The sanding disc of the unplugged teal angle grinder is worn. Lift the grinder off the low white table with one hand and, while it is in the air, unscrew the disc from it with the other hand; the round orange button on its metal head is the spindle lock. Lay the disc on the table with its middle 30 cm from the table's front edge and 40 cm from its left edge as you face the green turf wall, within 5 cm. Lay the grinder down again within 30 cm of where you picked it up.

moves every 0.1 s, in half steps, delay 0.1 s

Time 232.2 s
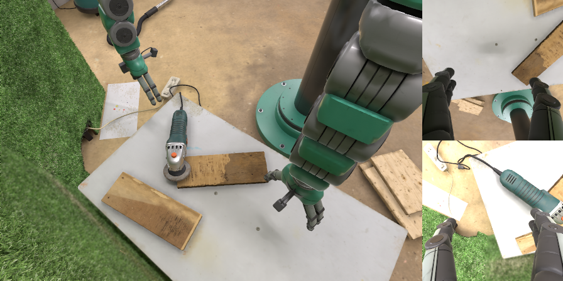C560 R431660399500600500563500422126t500425646i512574647m488574647e457535414 L540649295500600500437500577126t500575645i512426647m488426647e551520311

hold
R504500491500510500500
R511502478500526500500
R517504464500542500500
R522506455501554502500
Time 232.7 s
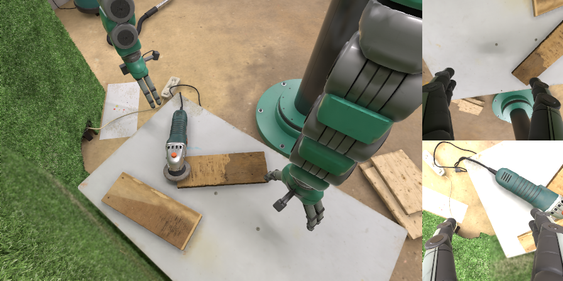C560 R433660396500600500553500415126t500425646i512574647m488574647e458535413 L540650295500600500437500577126t500575645i512426647m488426647e551520311

R523506449501562502500
R525506449501564502500
R527506448500566500500
R526506446498564501500
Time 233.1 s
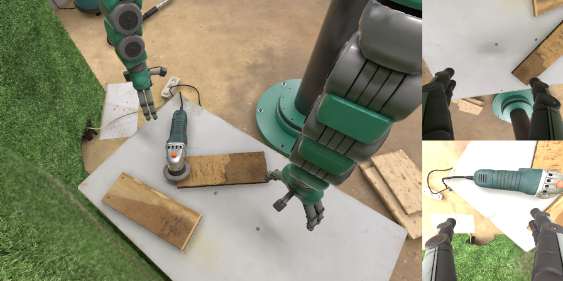C560 R438662386499600501511501401126t500425646i512574647m488574647e463537404 L540650295500600500437500577126t500575645i512426647m488426647e551520311

R526508446499564503500
R525510449501564502500
R527512448501566502500
R529512448500566500500
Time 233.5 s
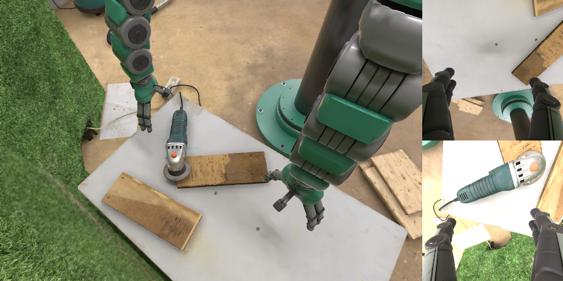C560 R442663376499600501470501404126t500425646i512574647m488574647e469539395 L540650295500600500437500577126t500575645i512426647m488426647e551520311

R528512449500566500500
R524512447501564502500
R523512445501564502500
R528516449501564502500
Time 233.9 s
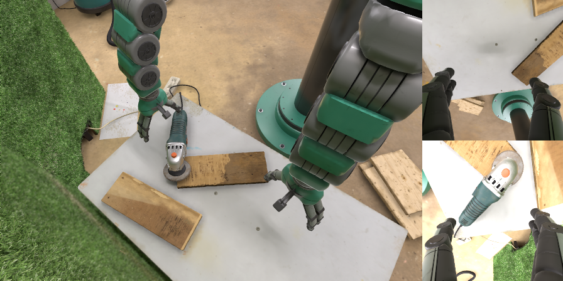C560 R448665365499600502430501429126t500425646i512574647m488574647e477544387 L540650295500600500437500577126t500575645i512426647m488426647e551520311

R524516451499560503500
R522514455499556503500
R520512460500550500500
R517510464500542500500
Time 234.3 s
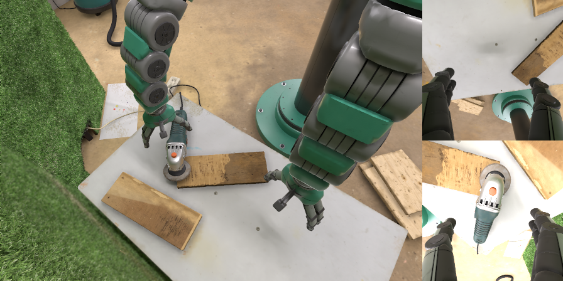C560 R454669354500600503405500470126t500425646i512574647m488574647e485550379 L540650295500600500437500577126t500575645i512426647m488426647e551520311

R515512472501536502500
R512510476499528503500
R507504483498518501500
R503500494500508500500
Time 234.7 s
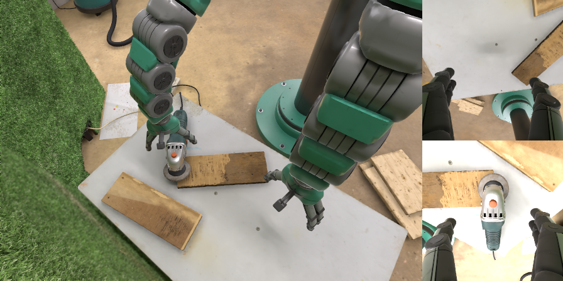C560 R457671348500600503400500494126t500425646i512574647m488574647e490555375 L540650295500600500437500577126t500575645i512426647m488426647e551520311

hold
hold
hold
hold
R498520522t500503500i500497500m500497500
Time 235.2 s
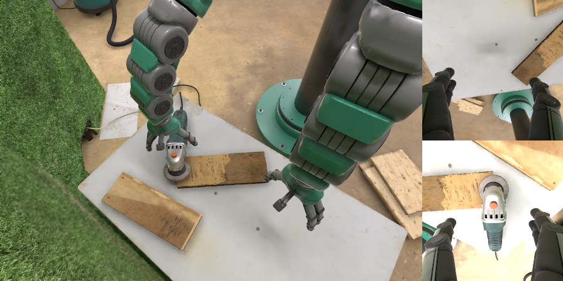C560 R457671348500600503400500496126t500425646i512574647m488574647e491556374 L540650295500600500437500577126t500575645i512426647m488426647e551520311

R497542542499500503500t500509500i500491500m500491500
R496560552500502504500t500512500i500488500m500488500
R495568546498502505500t500511500i500489500m500489500
R497574538t500505501i500499500m500499500
